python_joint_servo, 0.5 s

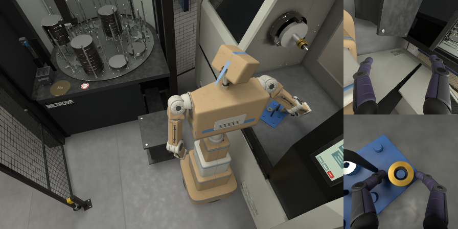R joints -29 44 26 34 -37 24 112, 128 -694 868, 62 -14 -77, -23 -97 0, 68, tips 0 -43 146, 0 42 146. L joints -28 13 -37 51 31 27 -123, 146 266 776, 79 -12 -60, 59 40 70, 126, tips 0 75 146, 0 -74 147. Torso joints 722. Base. Camera -732 431 2433, 57 -9 -82, -24 -97 -6
right.servo_j([-0.498, 0.765, 0.456, 0.595, -0.642, 0.421, 1.956])
right.gripper.move(0.068)
right.move_thumb(0.000, -0.043, 0.146)
right.move_index(0.000, 0.042, 0.146)
left.servo_j([-0.489, 0.234, -0.638, 0.888, 0.541, 0.474, -2.140])
left.gripper.move(0.126)
left.move_thumb(0.000, 0.075, 0.146)
left.move_index(0.000, -0.074, 0.147)
torso.move(0.722)
base.move(0.000, 0.000, 0.000)

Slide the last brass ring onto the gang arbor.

right.servo_j([-0.495, 0.765, 0.454, 0.594, -0.642, 0.416, 1.957])
right.gripper.move(0.036)
right.move_thumb(0.000, -0.030, 0.145)
right.move_index(0.000, 0.027, 0.145)
